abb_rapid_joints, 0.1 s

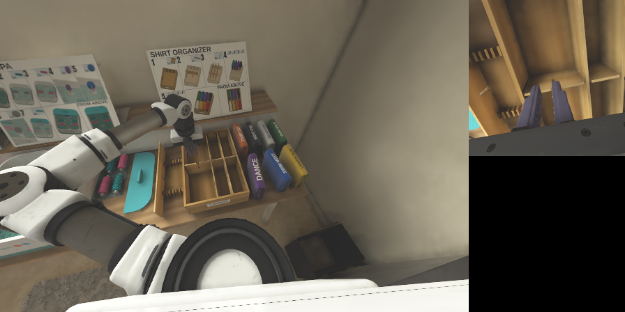R joints -74 99 93 112 83 83 133, 680 142 132, 0 0 -100, 17 -98 0, 16. Torso joints 637. Base. Camera 245 -5 642, 62 -4 -78, -7 -100 0
MoveAbsJ [-73.7,99.2,93.5,111.8,82.9,83.4,132.6], vmax, fine, tool0;
g_MoveTo 16.0;
Set_torso [636.8];
Set_base [0.0,0.0,0.0];

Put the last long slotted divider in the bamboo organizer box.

MoveAbsJ [-79.2,99.0,93.5,109.4,82.8,83.8,140.4], vmax, fine, tool0;
Set_base [0.0,0.2,0.0];
